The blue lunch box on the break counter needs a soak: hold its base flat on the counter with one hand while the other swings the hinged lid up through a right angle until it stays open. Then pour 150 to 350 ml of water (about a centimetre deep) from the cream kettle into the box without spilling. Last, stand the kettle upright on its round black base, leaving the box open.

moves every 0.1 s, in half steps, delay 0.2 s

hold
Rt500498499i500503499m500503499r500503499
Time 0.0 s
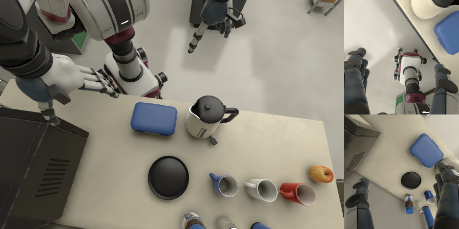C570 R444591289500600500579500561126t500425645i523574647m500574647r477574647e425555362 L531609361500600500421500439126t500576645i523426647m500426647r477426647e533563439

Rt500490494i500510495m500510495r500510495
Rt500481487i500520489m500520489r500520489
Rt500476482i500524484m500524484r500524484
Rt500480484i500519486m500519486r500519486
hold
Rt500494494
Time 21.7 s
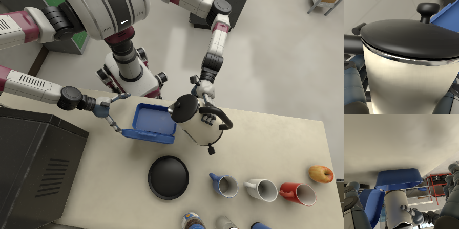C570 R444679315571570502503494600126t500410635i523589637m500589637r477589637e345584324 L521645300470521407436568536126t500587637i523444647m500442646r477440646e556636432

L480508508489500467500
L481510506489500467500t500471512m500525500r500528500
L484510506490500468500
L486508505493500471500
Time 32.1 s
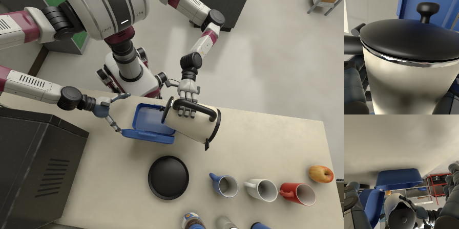C570 R444679316571570502503494600126t500410635i523589637m500589637r477589637e345584324 L511649303486518403492598520126t500587638i523444647m500442646r477440646e552650431

L494490503496500490500
L494490503496500490500
L494490503496500490500
L494490503498500489500
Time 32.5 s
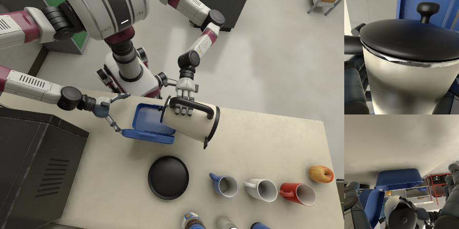C570 R444679316571570502503494600126t500410635i523589637m500589637r477589637e345584324 L509647304487517402498598517126t500587638i523444647m500442646r477440646e552650431

L494492503498500489500
L493492504496500490500
L494492505496500490500
L496490504496500490500
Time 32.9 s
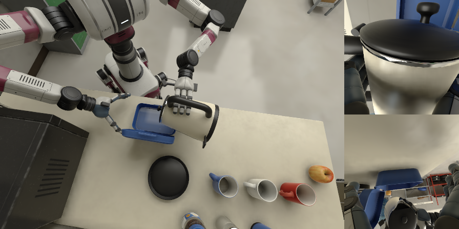C570 R444679316571570502503494600126t500410635i523589637m500589637r477589637e345584324 L508646304488516402503599516126t500587638i523444647m500442646r477440646e552650430

L494490503498500489500
L494492503498500489500
L494492503496500490500
L494494503
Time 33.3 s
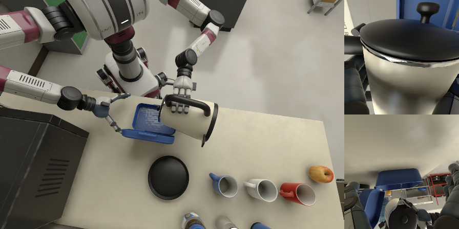C570 R444679316571570502503494600126t500410635i523589637m500589637r477589637e345584324 L507645304489515402508599515126t500587638i523444647m500442646r477440646e552650430

L496494501499500493500
hold
hold
L500496503
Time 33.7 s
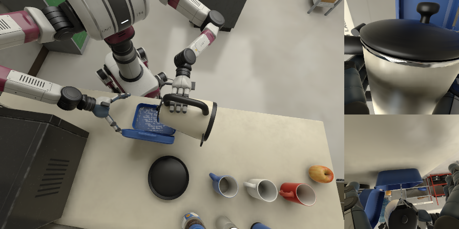C570 R444679316571570502503494600126t500410635i523589637m500589637r477589637e345584324 L507645304489515402511598514126t500587638i523444647m500442646r477440646e552650430

hold
hold
hold
hold
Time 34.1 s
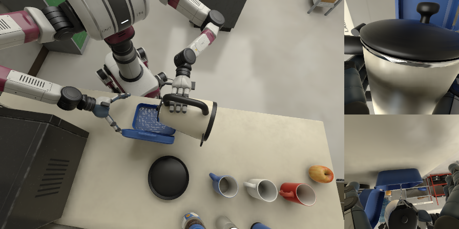C570 R444679316571570502503494600126t500410635i523589637m500589637r477589637e345584324 L507645304489515402511598514126t500587638i523444647m500442646r477440646e552650430

hold
Lt500456514m500529499r500531500
hold
hold
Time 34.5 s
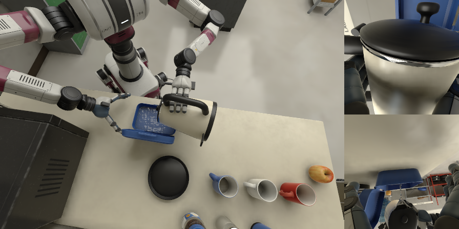C570 R444679316571570502503494600126t500410635i523589637m500589637r477589637e345584324 L507645304489515402511598514126t500587638i523444647m500442646r477440646e552650430

hold
hold
R501496507500498500500 L501498501499500501500
R504492513500496500500 L506502500501500507500
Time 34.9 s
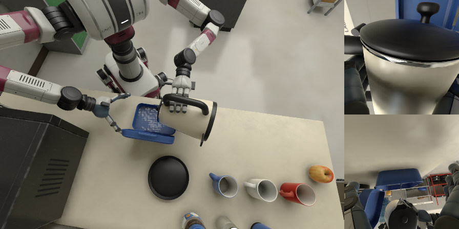C570 R444679316571570502503494600126t500410635i523589637m500589637r477589637e345584324 L507645304489515402511598514126t500587638i523444647m500442646r477440646e552650430

R509486522501492501500 L511506498505500514500
R513480532503486503500 L517508495506500519500
R517474542503482503500e513480505 L523514495507500526500
R521470549501478504500e517480504 L524514494510502532500
